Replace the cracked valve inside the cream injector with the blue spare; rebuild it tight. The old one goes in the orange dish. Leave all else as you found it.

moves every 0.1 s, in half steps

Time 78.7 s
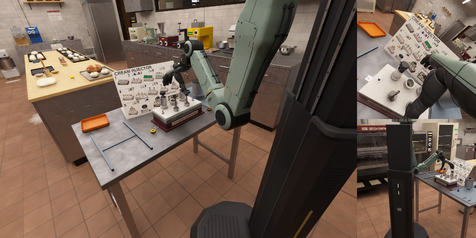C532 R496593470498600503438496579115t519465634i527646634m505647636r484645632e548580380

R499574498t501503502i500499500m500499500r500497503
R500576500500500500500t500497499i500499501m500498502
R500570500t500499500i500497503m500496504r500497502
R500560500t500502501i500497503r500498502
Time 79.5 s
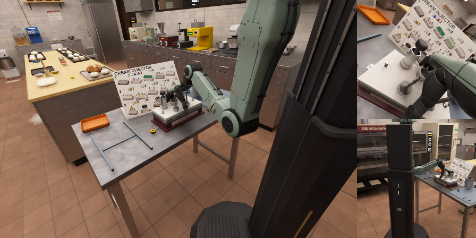C532 R496617470498600502438497579115t520470638i527641639m505642639r484643635e551582371

R500510500t500498498i501499500m500499500
Rt500498499i501500499m500499500
Rt500501500
Rt501502501i500501500
Rt500501500i500501500r500498501
Rt500502502i500497503m500497503r500495504
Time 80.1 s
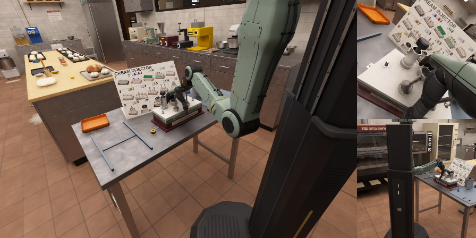C532 R496617470498600503438497579115t519471637i528642639m505641639r484642636e551582370

Rt500505503i500494504m500496503r500494504
Ri500494504m500496503r500494504
Ri500494504m500495504r500494504
Ri500495503m500496503r500494503
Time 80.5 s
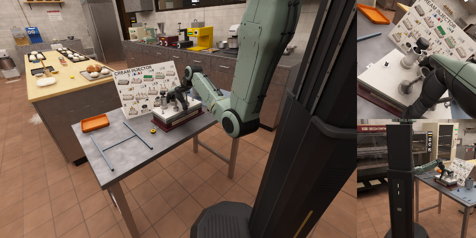C532 R496617470498600503438497579115t519476641i528635644m505636644r484634641e551582370

Rt500502501i500494503m500495503r500494503
Rt500503502i500499500m500495503r499499500
Rt500503502m500495503
Rt500503503m499500500
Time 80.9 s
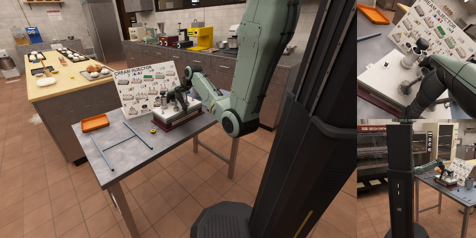C532 R496617470498600503438497578115t519479643i528634644m505632647r484633642e551582371

Rt500502501i500499500m500498500
Rt500514503i499491503m500493501r500498501
Rt501529505i499482505m500487502r501495501
Rt501537505i499477506m500484502r501493502
hold
Rr500494502
Rt500535505
hold
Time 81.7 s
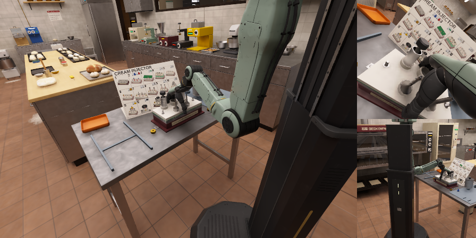C532 R496617470498600502438497578115t520483644i527632644m505632647r484632642e551582371

R500498500
R500494500
R500488500
R500482500t499534504i500477506m501483503r500493502
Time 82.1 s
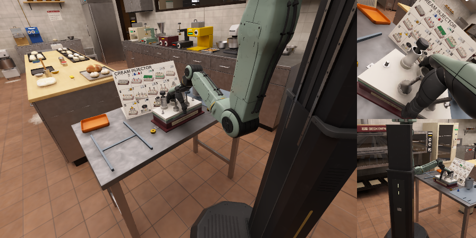C532 R496617470498600502438498578115t521483645i527633644m505632647r484632642e551582371

R500472500
R500462500
R500458500
R500450500
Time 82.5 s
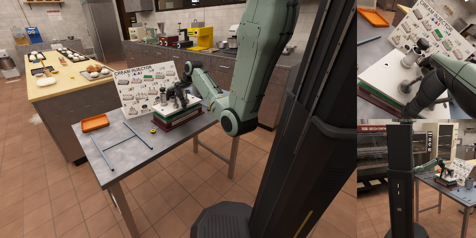C532 R496611470498600502438497578115t521483645i527633644m505632647r484632642e551582372

R500450500t497533504i500476506
R500462500
R499474498
R501482497
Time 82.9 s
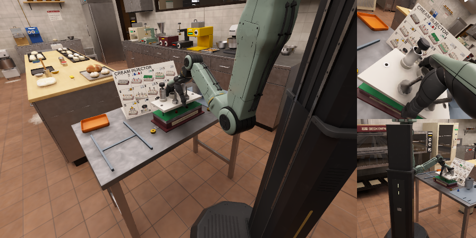C532 R496605470498600502438497579115t521483645i527633644m505632647r483632642e550581374

R502486499t496533504r501492502
hold
hold
R498486497
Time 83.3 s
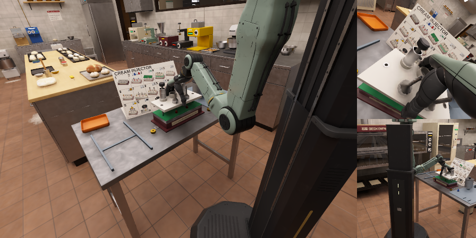C532 R496605470498600502438497579115t520483645i527633644m506632647r484632642e550581374

R495480496t495532503
R486480492
R480486488
R472490483
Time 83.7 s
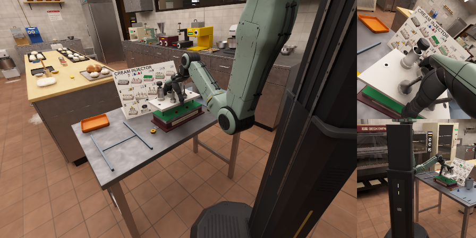C532 R493603468498600502438497579115t520483645i527633644m506632647r484632642e549581375

R466490480
R458490478503500501500
R451490475
R445492471
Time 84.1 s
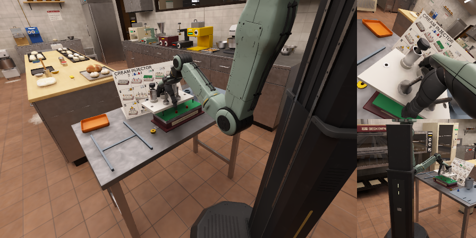C532 R482603464498600502438497579115t520483645i528633644m506632647r484632642e548581374

R438492468t495531503i500475506
R430490466503498501500
R427488463
R426490462502500499500
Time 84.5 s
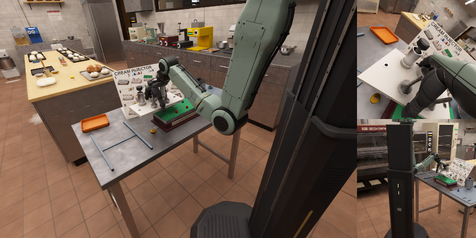C532 R467603456499600503438497578115t520483645i528633644m506632647r484632642e544581375

R426492462502500499500
R424490463
R424488463t494530503m500482502r501491503
R426490462
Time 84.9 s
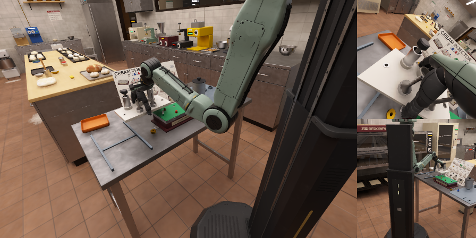C532 R449603448499600503438497578115t519483645i528633644m506632647r484632642e537579377

R426490462503498501500
R426490462r500490503
R426490462
R426494462
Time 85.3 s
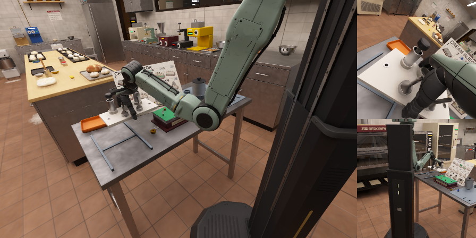C532 R432604440500600504438497578115t519483645i528633644m506632647r484632642e527577378

R426498462
R429510464
R435524466503500501500
R448536472
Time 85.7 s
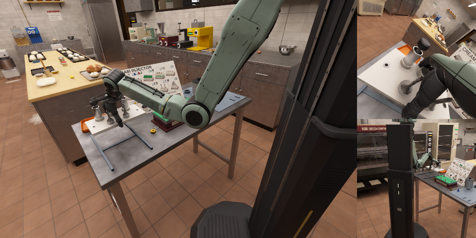C532 R416610433500600504438497578115t519483645i528633644m506632647r484632643e517574378

R460542479t495529503r501489503
R474544487
R483540491
R493536495
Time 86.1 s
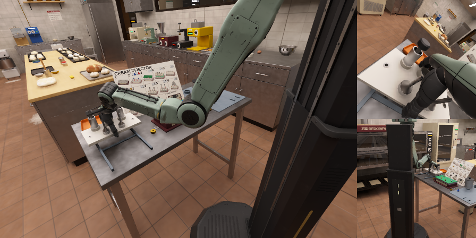C532 R410621430500600504438497578115t519483645i528633644m506632647r484632643e514572377

R498532497
R502524499
R502518499
R502510499
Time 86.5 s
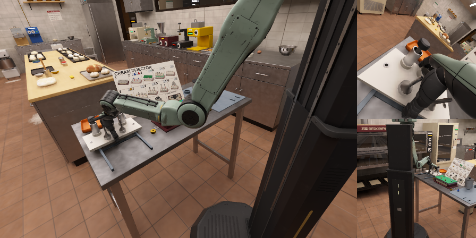C532 R410628430500600504438497578115t519483645i528633644m506632647r484632643e514572377

R502506499t495528503i500474506
R502502499
R502498499502500499500
hold
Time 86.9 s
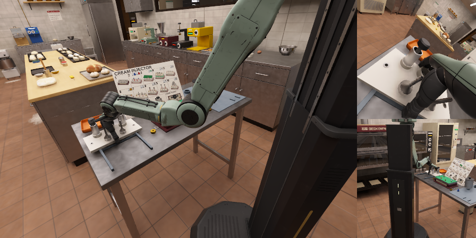C532 R410630430500600504437497578115t519483645i528633644m506632647r484632643e513572377

hold
R503506501500500500500t497514503i500487504m500491502r500494502
Rt501500500i500500501m500500501r500500501
Rt500500499i500501500m500501500r500501500
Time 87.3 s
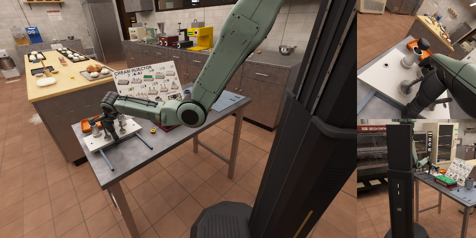C532 R410630430500600504437497578115t520481644i528635644m506633648r484633643e513572378

Rt500500499i500500499m500501499r500501499
R502504499t499500500i500500499
Rt499499500i500500499m500501499r500501499
Rt499496497i500504496m500505496r500505496
Rt504491494i500509493m500509492r500508493
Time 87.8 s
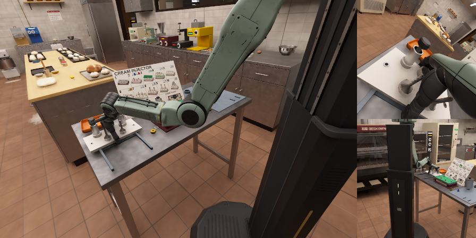C532 R410630430500600504437497578115t519479643i528636642m506636646r484636641e513572377

Rt503491493i499510492m500507493
Rt499495497i499505497m500503497r500504497
Ri500500501
Ri500497503
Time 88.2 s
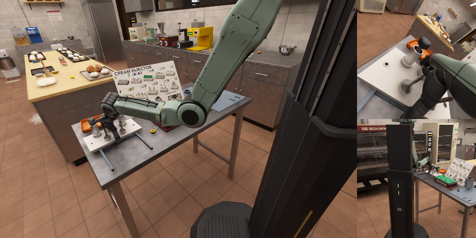C532 R410630430500600504437497578115t520471638i527644636m506642639r484643635e513572377

R500492500i500497503
R500476500
R500460500
R502448499
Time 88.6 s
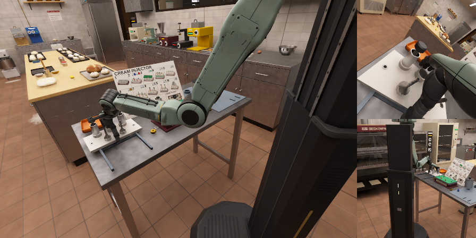C532 R410626430500600504438497578115t519471638i527642639m506642640r484643635e513572377

R500434500
R500422500
R505414502
R516408507
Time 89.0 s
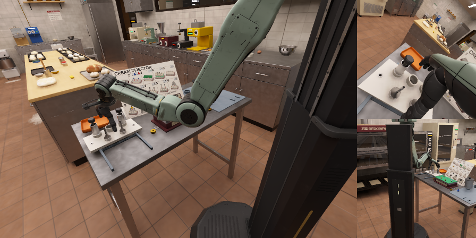C532 R411609430500600505437496578115t519471638i527641639m506642640r484643635e512572378

R536420519500500500500
R564446533
R585478541
R593500546
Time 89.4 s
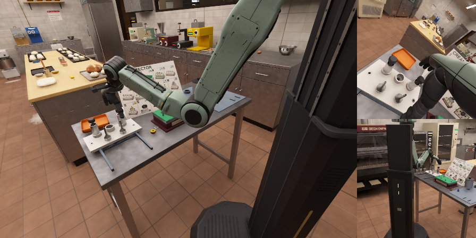C532 R423597436499600505437496578115t519471638i527641639m506642640r484643635e518574379

R593512546
R592516545
R592516545498500501500
R594514544
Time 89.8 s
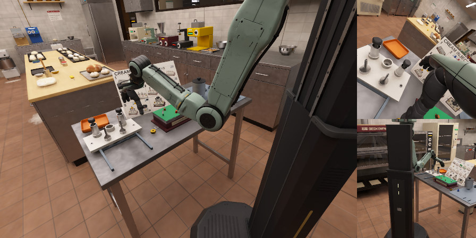C532 R444600446499600504437496578115t519471638i527641639m506642640r484643635e532578378

R594514544
R592516545
R592516545
R591514543500502500500
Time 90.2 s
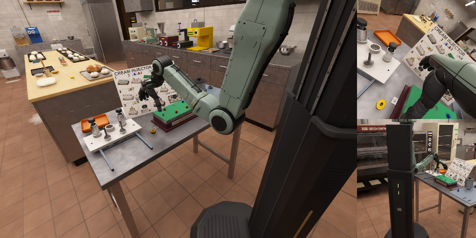C532 R465603455498600504437496578115t519471638i527641639m506642640r484643635e543580375

R591514543
R592514545
R588514542
R579514538
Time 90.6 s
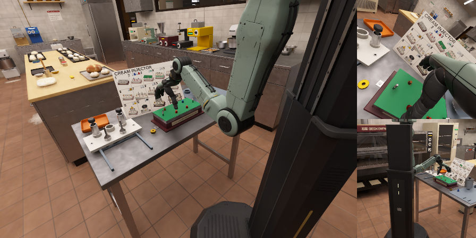C532 R485606465498600503438496578115t519471638i527641639m506642640r484643635e549581373

R566510532500502500500
R553508525
R535506517
hold
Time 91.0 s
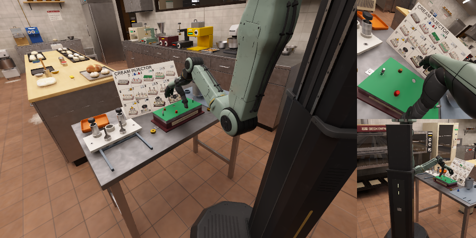C532 R497608470497600503438496578115t519471638i527641639m506642640r484643635e551581373

hold
hold
hold
R500514500
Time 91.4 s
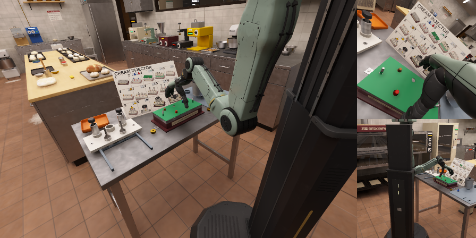C532 R497608471498600503438496579115t519471638i527641639m506642640r484643635e551581373

R501528502
R500538500499500498500
R500540500
R500536500
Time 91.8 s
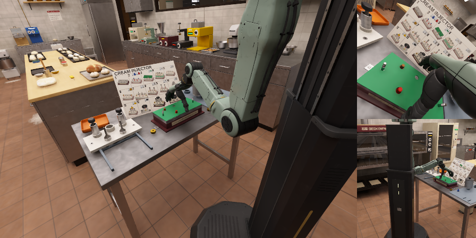C532 R497615471498600503438497579115t519471638i527641639m506642640r484643635e551582371

R502528499
R502520499
R500512500
R500506500
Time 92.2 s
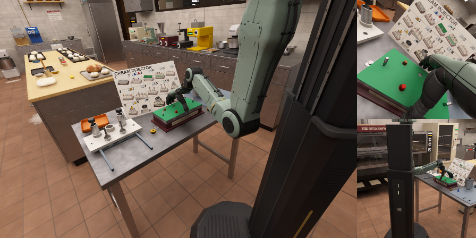C532 R497620471498600503438497579115t519471638i527641639m506642640r484643635e552582370

hold
hold
hold
Rt500503502i500495504m500496503r500496503
Rt500504503i500493505m500495504r500495504
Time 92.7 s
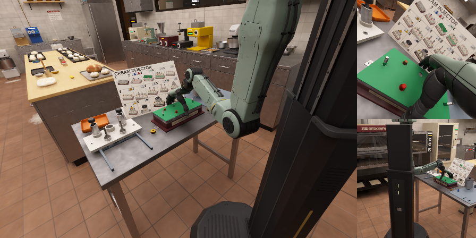C532 R497621471498600503438497579115t519472639i527639641m506640641r484641637e552582370

Ri500492505m500495504r500495504
Rt501502501i500492504m500494503r500495504
Ri500497501m500494503r500494504
R499500498t500503501m500494503r500494503
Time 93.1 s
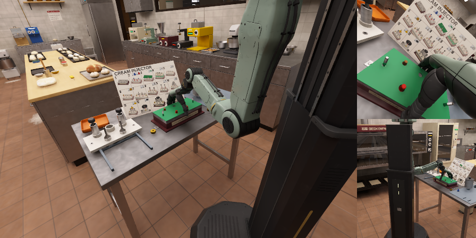C532 R497621471498600503438497579115t520476641i527633645m506633646r484634642e552582370

Rt500503502m500496503r500493503
Rt500504502m500501499r500499500
Rt500504503i501500500
Rt500501500i500499500m500497500r500499500
Rt500504501i500496501m500494502
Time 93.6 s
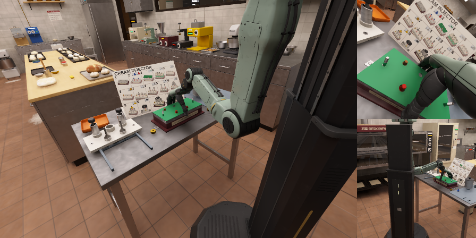C532 R497621471498600503438497579115t519479643i527633644m506633646r484633642e552582370

Rt500508502i500494503m500493503r500497501
Rt500509502i500494502
Rt500508502i500494502
R502500499t500508502i500493502m500494501r500497501
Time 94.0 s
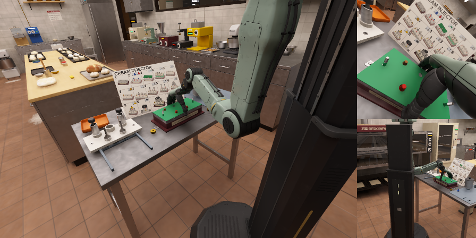C532 R497620471498600503438496578115t520482644i527633644m506632647r484632642e552582370

R500498500m500493502
R500494500t499506502
R500490500
R500484500
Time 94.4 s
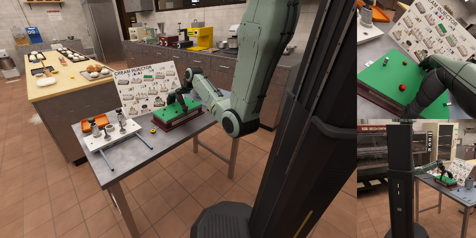C532 R497620471498600503438497578115t520481644i527632645m506632648r484632642e552582370

R502478499
R502470499
R501468497
R500466500
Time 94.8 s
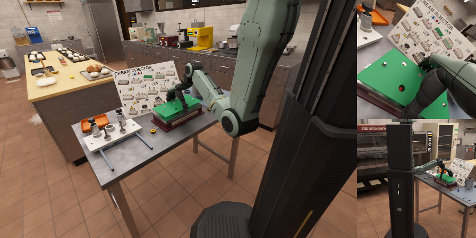C532 R497613471498600503438497578115t520481644i527632645m506630648r484632642e551582371

R500462500
R500470500
R500484500
hold
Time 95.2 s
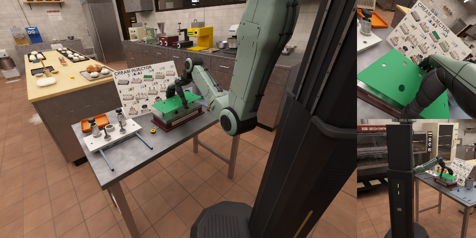C532 R497609471498600503438497579115t520481644i527632645m506630648r484632642e550581373

hold
Rt498507501m500496500r501496501
R496496493
R489490485
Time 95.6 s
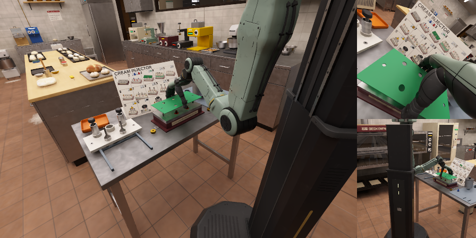C532 R496608470498600503438497579115t520482644i527632645m506631648r484632642e550581373

R480490472
R469494462
R460498449t497505501i500492503m500495501
R454498439
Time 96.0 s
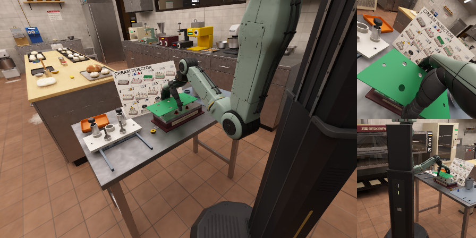C532 R489607461499600503438497579115t520481644i527632645m506631648r484632642e551582369

R447498431
R442500425
R439498420
R438500418498498501500
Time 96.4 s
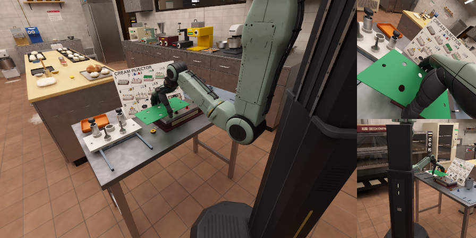C532 R476607444499600503438497579115t520481644i527632645m506630648r484631642e554582363

R437498421
R439500420
R439500420
R439500420
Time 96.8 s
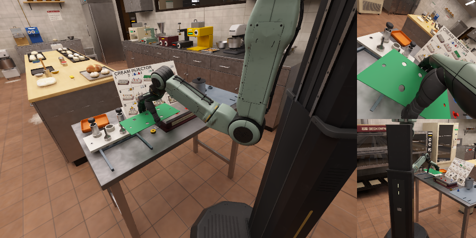C532 R462607426499600503438497578115t520481644i527632645m506630648r484631642e554582363

R437498421
R437500421
R438508423
R440520422
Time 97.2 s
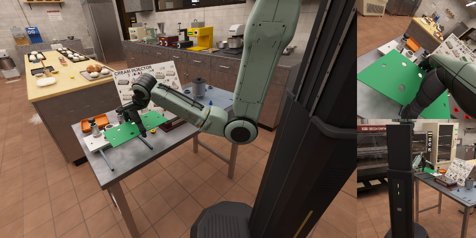C532 R448609409499600503438496578115t520481644i527632645m506630648r484631642e550582364

R447532431
R458546446
R469554462
R482556476i499492503r500495502
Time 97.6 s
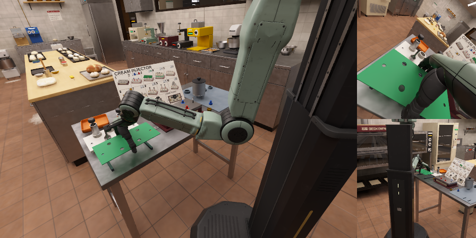C532 R439619398499600503438497578115t520481644i527632645m506630648r484631642e545582364

R490550487
R496542493
R500534496
R501526497
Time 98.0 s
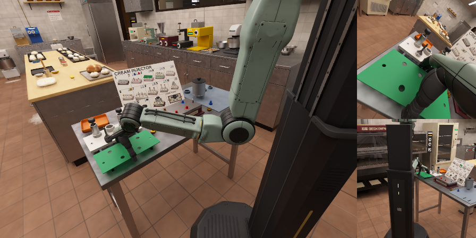C532 R438629396499600503438497578115t520481644i527632645m505630648r484631643e546582364

R499520498
R500514500
R500510500
R500506500
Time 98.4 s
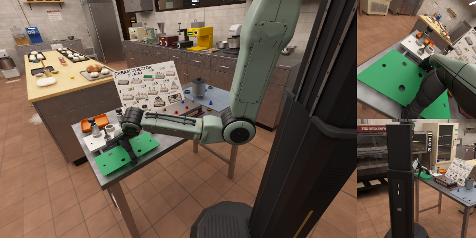C532 R438632396498600503438497578115t520481644i527632645m505630648r484631643e546582364

R500504500
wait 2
Rt499503500i500496501m500498500r500497501
Rt500501500i500500501m500499500r500500501
Rt500499500i500501500m500501500r500501500
Ri500500499m500501499r500501499
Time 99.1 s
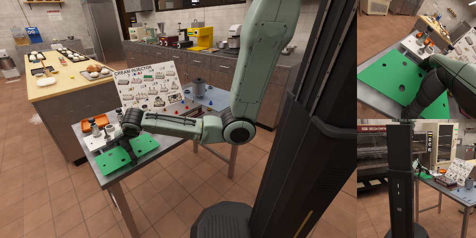C532 R438632396498600503438497578115t520480643i527634645m505631648r484632643e547582364

Rt500499499i500500499m500501499
Rt500499499i500501499m500501499r500501498
Rt499495496i500505496m500506496r500505496
Rt502490493i500508494m500510492r500510493
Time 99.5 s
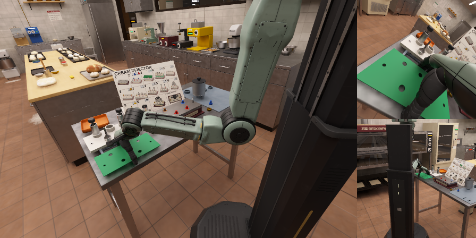C532 R438632396498600503438497578115t520477642i527635643m505634646r484634641e547582364

Rt500492495i500506496m500508494
Rt500496498
hold
hold
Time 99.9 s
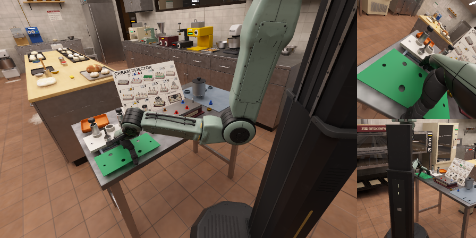C532 R438632396498600503438497578115t520470638i527641639m505641640r484643635e547582364

R500492500
R500476500
R500460500
R500448500
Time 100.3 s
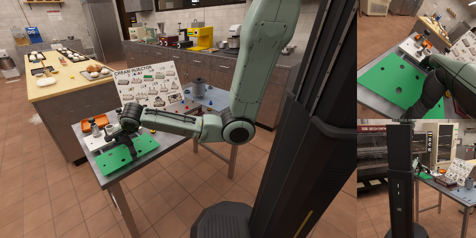C532 R438626396498600503438497578115t520470638i527641639m505641640r484643635e546582364

R500444500
R500448500
R500462500
R500484500
